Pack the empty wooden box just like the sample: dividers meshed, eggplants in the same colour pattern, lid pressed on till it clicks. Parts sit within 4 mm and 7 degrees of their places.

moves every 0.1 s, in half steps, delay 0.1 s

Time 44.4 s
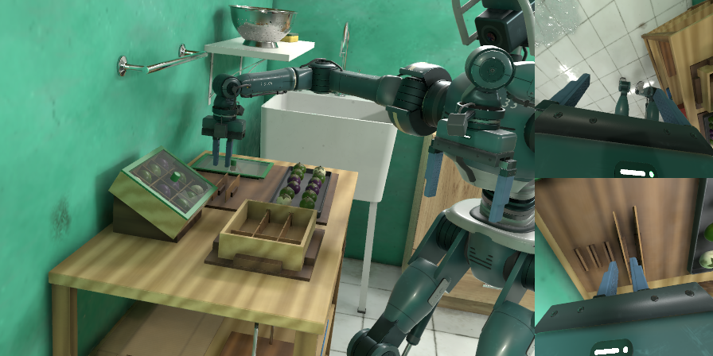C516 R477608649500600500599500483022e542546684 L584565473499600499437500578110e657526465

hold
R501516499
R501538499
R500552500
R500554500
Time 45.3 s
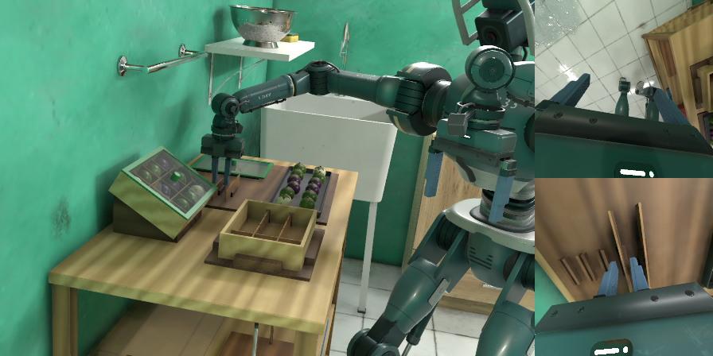C516 R477622648500600500599500483022e541547682 L584565473499600499437500578110e657526465

hold
R500500500500500500478
hold
hold
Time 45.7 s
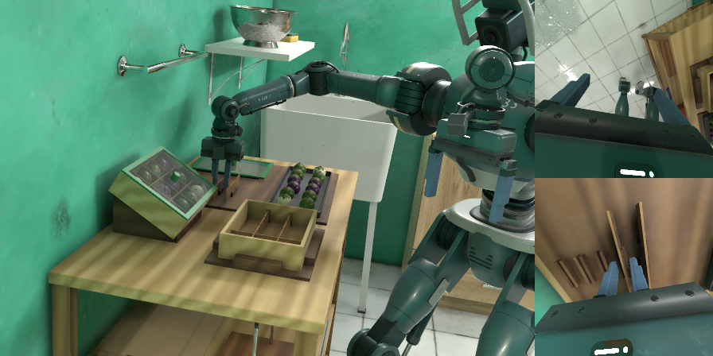C516 R477623648500600500599500483017e540547682 L584565473499600499437500578110e657526465

hold
hold
R500482500
R500460500
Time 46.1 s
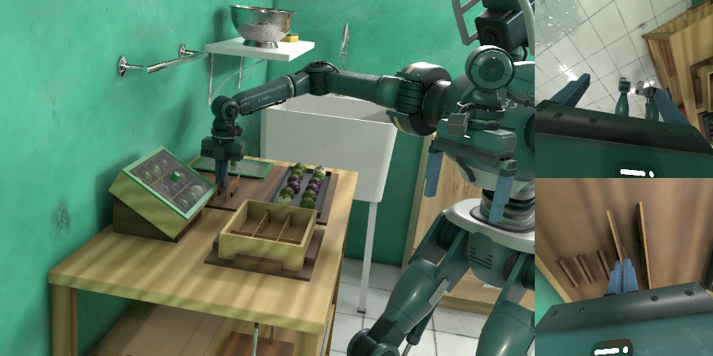C516 R477623648500600500599500483002e540547682 L584565473499600500437500578110e657526465

R509436492
R523424484
R543434473500494500500
R561462465500486500500
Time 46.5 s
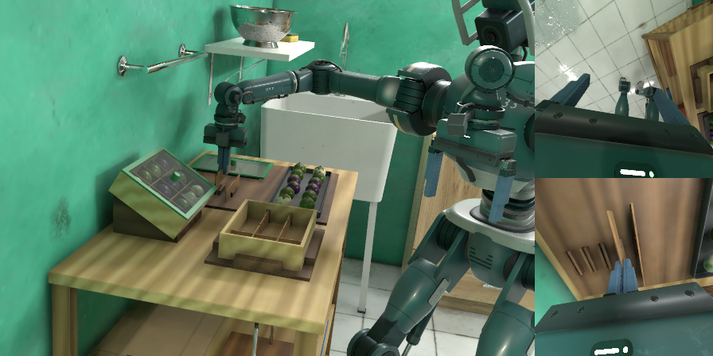C516 R479613647500600500599500483002e543547685 L584565473500600499437500578110e657526465

R564482457499478499500
R557490455499470499500
R548494452500464497500
R542496448501462499500
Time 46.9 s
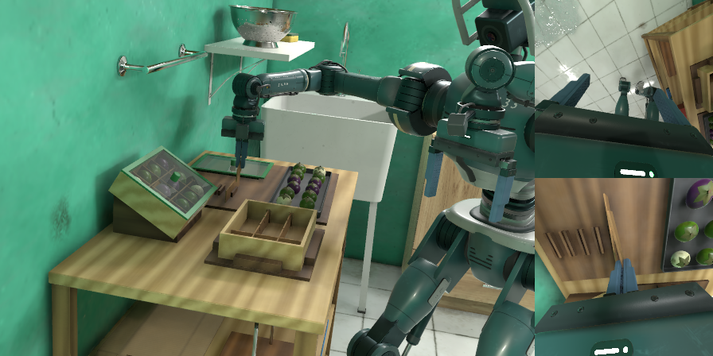C516 R490606640499600499600501495002e547548689 L584565473500600500437500578110e657526465

R536496442500462500500
R531498439499462499500
R526498437499462499500
R522500436499464499500
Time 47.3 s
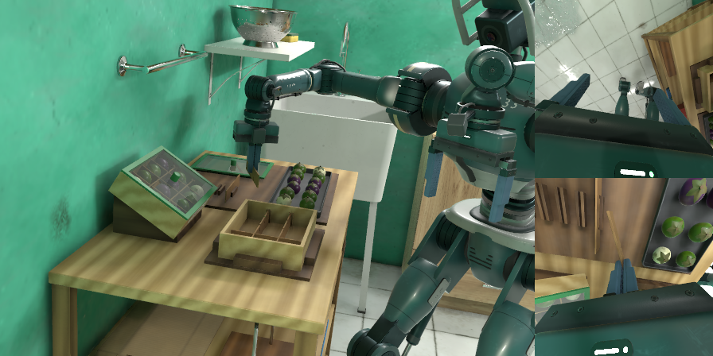C516 R500605627500600500597500526002e545547686 L584565473499600499437500578110e657526465

R521500434500464500500e469480466 Le500500500
R518500434500464500500
R515498434500462500500
R516502435499462499500
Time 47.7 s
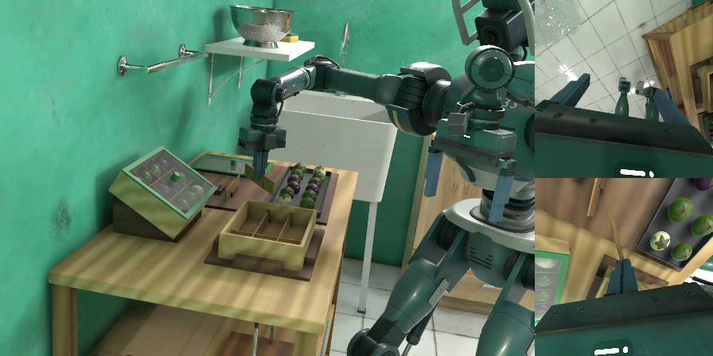C516 R503605615500600500588500548002e538543679 L584565473500600499437500578110e657526465

R515502434499462499500
R512500434499464499500
R512500434500464500500
R512500434499464501500e472482444
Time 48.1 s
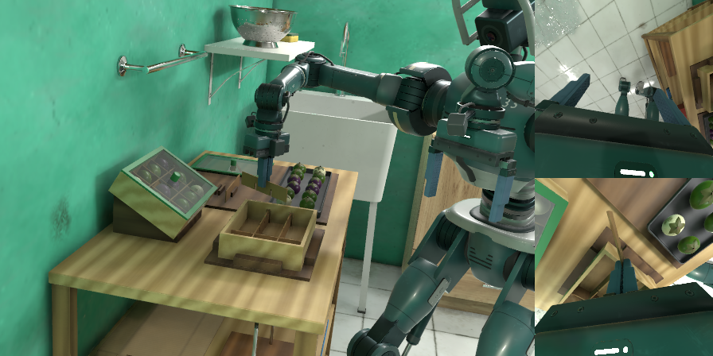C516 R507605599501600500569500572002e531540669 L584565473499600499437500578110e657526465

R512502434499464501500
R512502434499464499500
R512502434499462499500
R514500433500462500500
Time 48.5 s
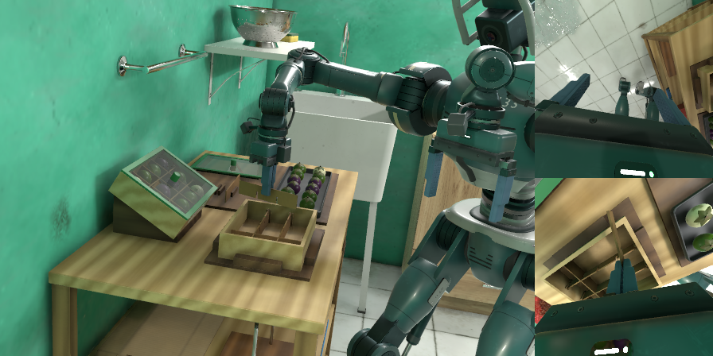C516 R509605587500600500550500586002e525537657 L584565473499600499437500578110e657526465

R514500435500464500500
R512502440500468500500
R509506451499478501500
R507508463
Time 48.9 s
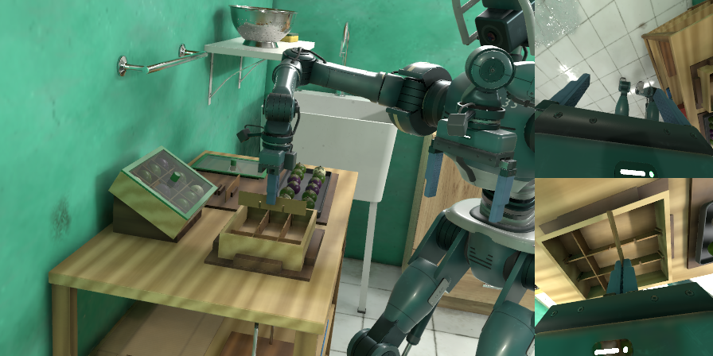C516 R512605572501600501523499597002e521537644 L584565473500600499437500578110e657526465

R504508480
hold
hold
hold
